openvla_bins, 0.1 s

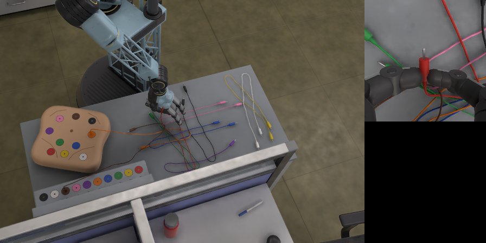R -94 -46 2031, 2 50 87, 95 25 -17, 4, tips 0 -16 157, 30 94 176, 0 12 159, -30 95 176. Base. Camera 1811, 6 -48 -88

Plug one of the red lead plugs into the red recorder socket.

128 127 125 128 128 128 0 128 128 128 128 128 128 128 128 128 128 128 128 128 128 128
